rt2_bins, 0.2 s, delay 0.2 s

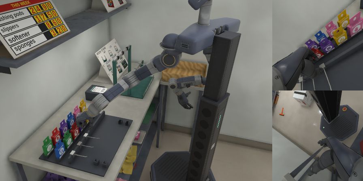R 147 -228 -21, -10 -90 -43, -49 42 -76, 96, tips 15 -12 123, 21 106 124, 4 106 125, -13 107 122, -28 104 102. L 344 614 100, 0 0 -100, -91 -42 1, 17, tips 15 -24 124, 15 -70 125, 6 -43 74, -10 -40 66, -22 -40 59. Base. Camera -536 1167 944, 58 -64 -51, -74 -68 1

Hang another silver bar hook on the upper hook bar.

0 128 128 128 128 128 128 0 128 128 128 128 128 128 128 128 128 128 128 128 128 128 128 127 129 127 128 128 128 210 128 128 128 128 128 128 128 128 128 128 128 128 128 128 128 128 128 128
